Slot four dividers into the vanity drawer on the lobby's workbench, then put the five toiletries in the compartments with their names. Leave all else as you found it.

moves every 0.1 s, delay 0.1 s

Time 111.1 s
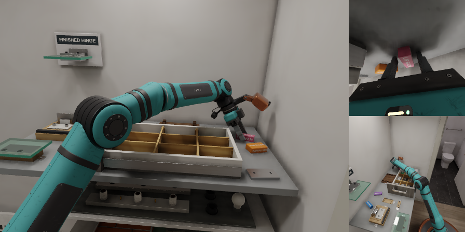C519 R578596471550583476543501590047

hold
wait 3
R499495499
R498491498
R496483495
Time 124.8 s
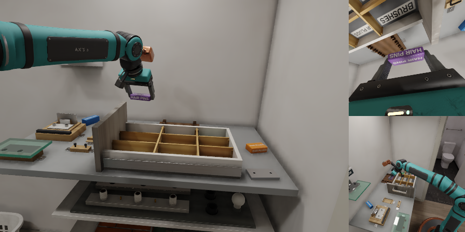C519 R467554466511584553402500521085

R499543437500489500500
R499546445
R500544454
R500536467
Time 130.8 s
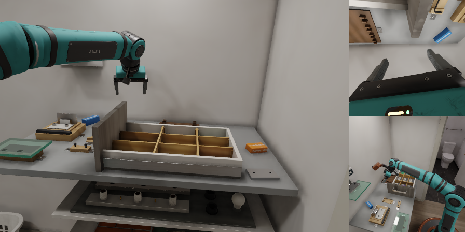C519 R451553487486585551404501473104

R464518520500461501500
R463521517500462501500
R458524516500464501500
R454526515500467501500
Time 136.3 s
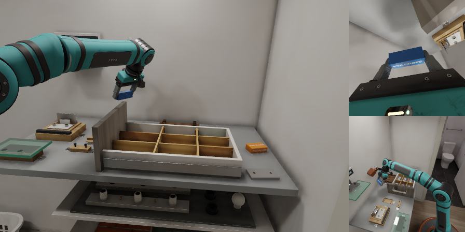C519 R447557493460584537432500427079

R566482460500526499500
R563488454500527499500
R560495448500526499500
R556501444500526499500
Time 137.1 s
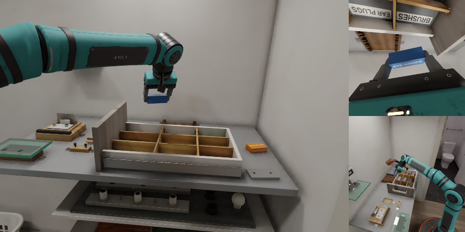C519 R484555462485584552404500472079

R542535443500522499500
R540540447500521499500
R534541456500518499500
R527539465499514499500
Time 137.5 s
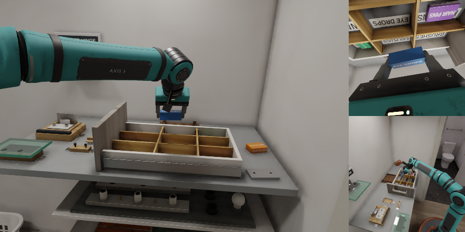C519 R498566444498584554400500497079

R517531477499510499500
R510522486
R504511493
hold
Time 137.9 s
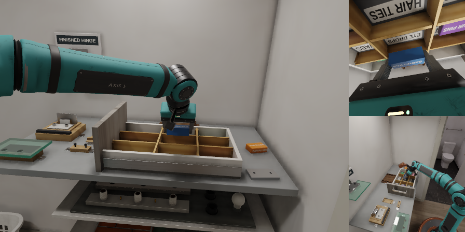C519 R504576437504584554400500507079

hold
hold
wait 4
R499500499
R499503499
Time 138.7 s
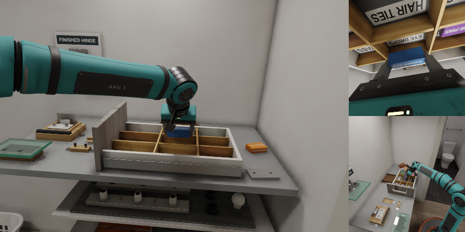C519 R504577436504584553400500508079

R499508499
R499514499
R499520498
R499524498
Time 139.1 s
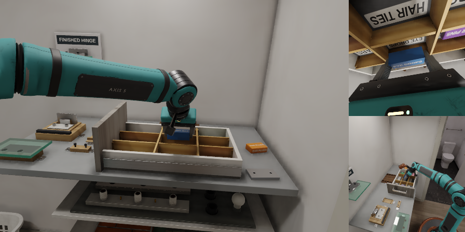C519 R504580436504584553400500508079

R499525499
R498523499
R498520499
R499515499
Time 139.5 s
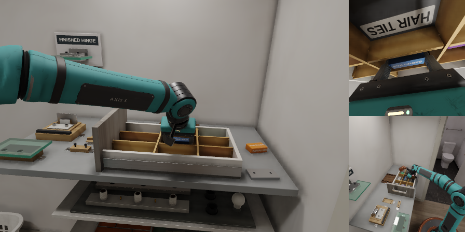C519 R504590436504584553400500508079

R499510499
R499506499
R499502499
hold
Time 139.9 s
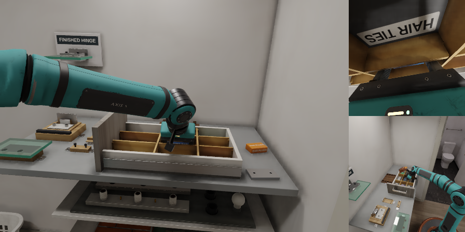C519 R504593436504584553400500508079

hold
R499499499500501500508
hold
hold
hold
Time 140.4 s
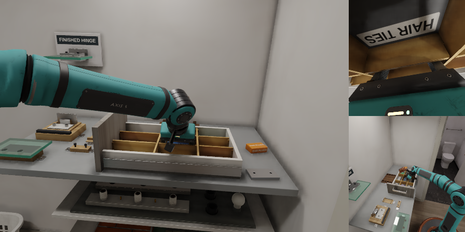C519 R504593436505584553400500508087

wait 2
R499494500
R499489500
R499480499
R499472499
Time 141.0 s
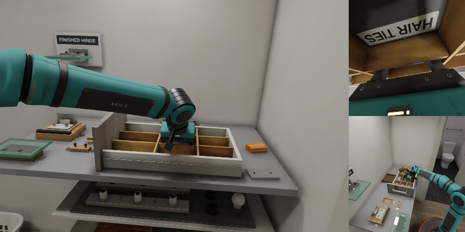C519 R504592436505584553400500509087

R499463499
R501457500500499500500
R506454500497498500500
R514454501494496500500
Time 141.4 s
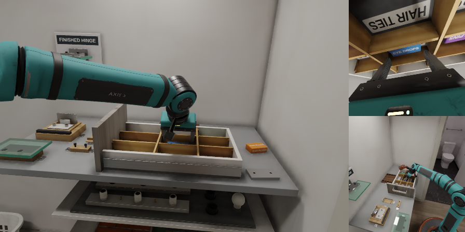C519 R504582436505584553400500508087

R526459504489494501500
R539465506484491501507
R551474508479489500500
R561482509477488499500
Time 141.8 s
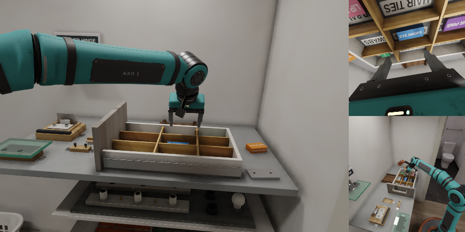C519 R511568437501590545400500502087

R566491510477488498500
R569498510479489498500
R570506510481490497500
R570512509483491497500
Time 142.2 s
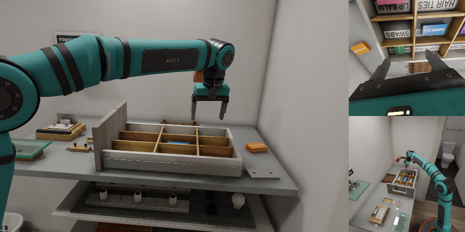C519 R535564441498598518401500487094

R569518509486492497500
R568523508489494498500
R566529507
R563533505496498499500
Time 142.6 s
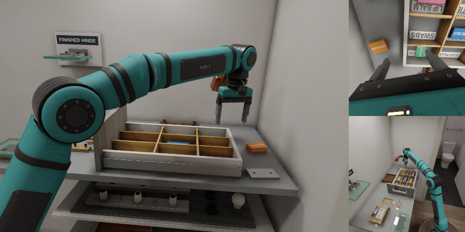C519 R558570444499600502402500479094

R556534503
R547533502
R535526501
R523519499
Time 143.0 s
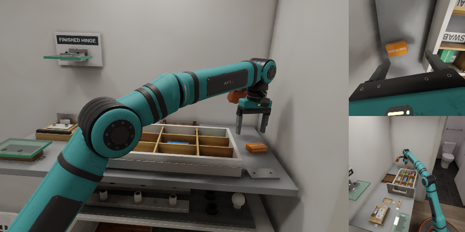C519 R576582446499600500403499477094

R512509499
R505504499
hold
hold
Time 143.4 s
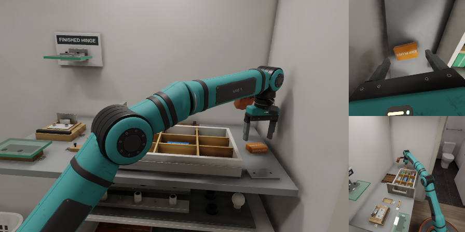C519 R581586446500600500403500478094

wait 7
R498498499
hold
hold
hold
R498500499
R498503499
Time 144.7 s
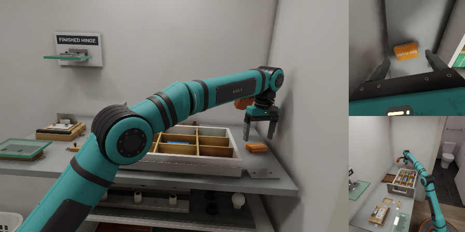C519 R581586446500600500403500477094

R499507499
R499512499
R499516500
R499518500
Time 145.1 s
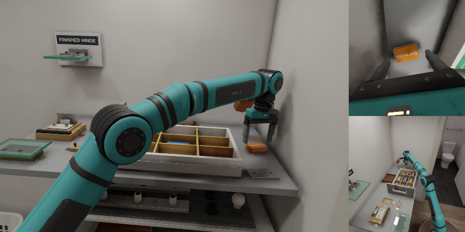C519 R581589446500600500403500478094

R499518499
R499516499
R499512499
R499508499
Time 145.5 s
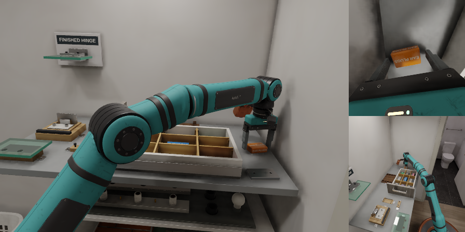C519 R581596446500600500403500478094

hold
R499501499
hold
R498499499500500500474
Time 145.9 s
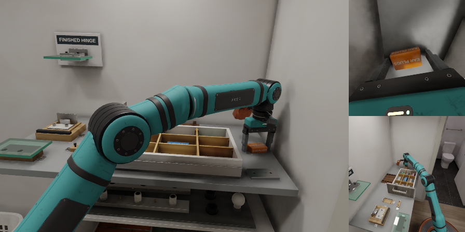C519 R581597446500600500403500477094

hold
hold
R499498500
hold
hold
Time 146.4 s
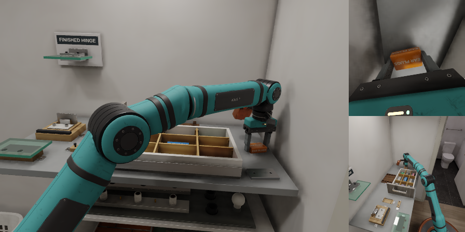C519 R581597446500600500403500478070

R499498499
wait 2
R499495499
R498491499
R495481499
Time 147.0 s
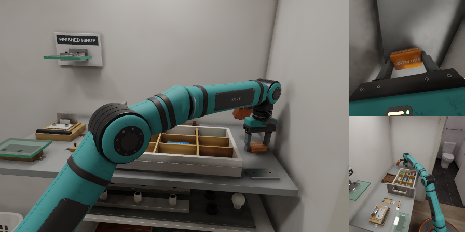C519 R581596446500600500403500478070

R491471500
R482459501500502500500
R473452503500504500500
R460451504500507500500
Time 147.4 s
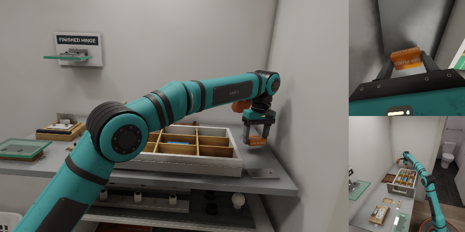C519 R578588446500600500402500478070

R450454504500510499500
R441464504500512500500
R434475505500513500500
R430487506500512500500
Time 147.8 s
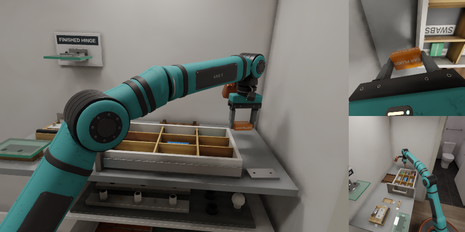C519 R562574448500600500401500489070

R427495506500510500500
R426501506501508500500
R426505506501507500500
R427508507501506500500
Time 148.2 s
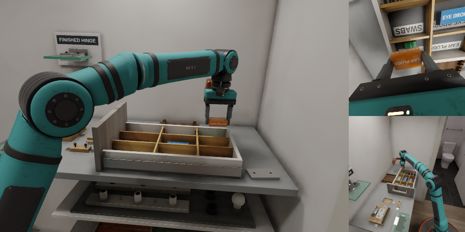C519 R539573450500600500400500501070

R428509507500505500500
R433510507
R440509506500503500500
R454507503
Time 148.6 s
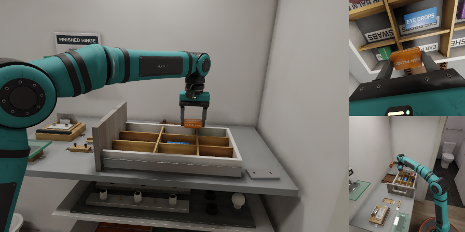C519 R516576453501600500400501506070

R468504502
R482502501
R491500500
hold
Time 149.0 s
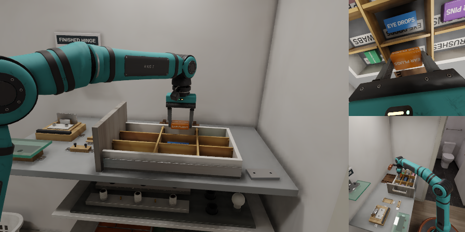C519 R506578454501600500400501508070

R498498499
hold
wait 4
R499500499
R499503499
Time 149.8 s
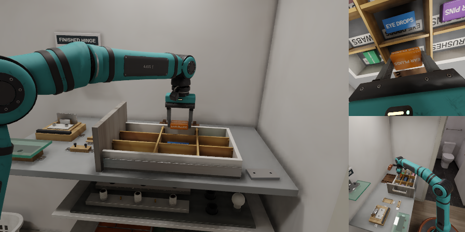C519 R505578454500600500400500508070

R499508500
R499514500
R499519500
R499523499
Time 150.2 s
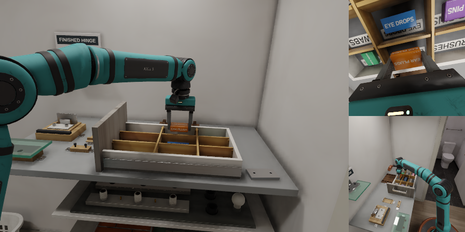C519 R505582454500600500400500508070

R499525499
R499524499
R499520499
R499515499
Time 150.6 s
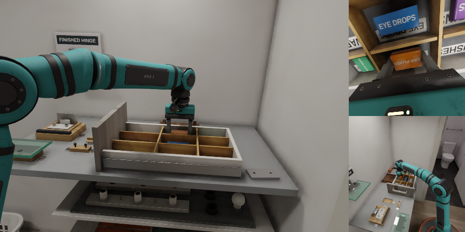C519 R505590454500600500400500508070

R499509499
R499505499
hold
hold
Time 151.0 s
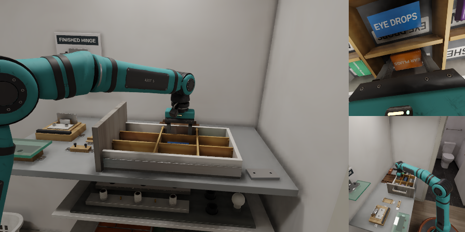C519 R505594454500600500400500508070

hold
R499499499500501500507
hold
hold
hold
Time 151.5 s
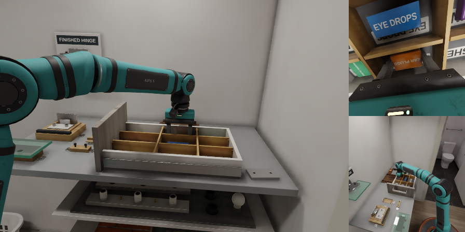C519 R505594454500600500400500509070

hold
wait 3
R499494499
R499490499
R499481499
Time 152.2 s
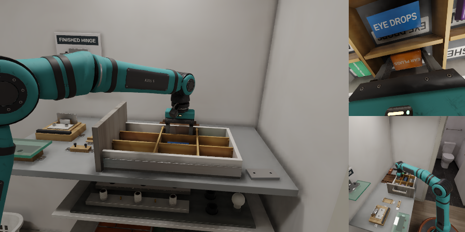C519 R505593454500600500400500509077

R499473499
R497463498501499500500
R495457496502499500500
R490451490505499500500
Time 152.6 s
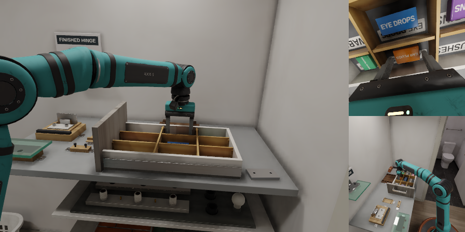C519 R505585454500600500400500508077

R485449485507499500500
R478447477510498499500
R472447472513498499500
R467449467516497499500
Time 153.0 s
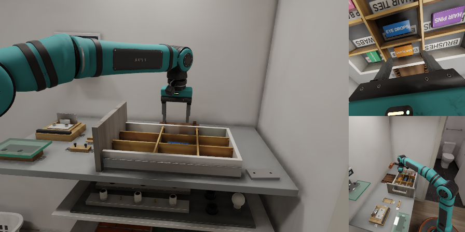C519 R500569449501600508400500507077

R464452463517497499533
R461457461519497499500
R459462459519497500500
R460469460519497500500
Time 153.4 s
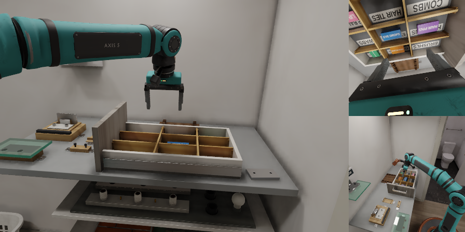C519 R489554437501596528400500503109

R464477463517497500500
R471485471513497500500
R479492480509498500500
R488496489505499500500
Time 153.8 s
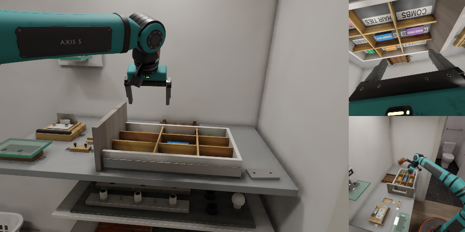C519 R478547426500589545400500500110

R494498494
hold
hold
hold
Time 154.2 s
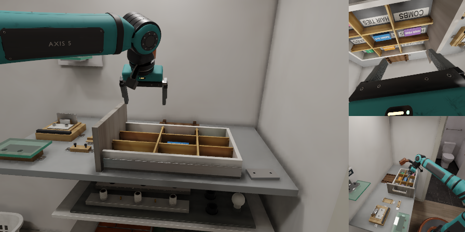C519 R476546424500588548400500499110

hold
hold
hold
hold
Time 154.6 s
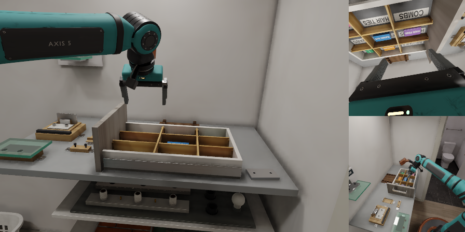C519 R476546424500588548400500499110

hold
hold
hold
hold
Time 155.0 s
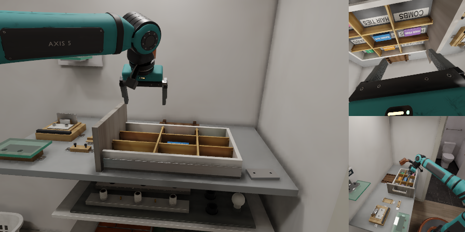C519 R476546424500588548400500499110

done
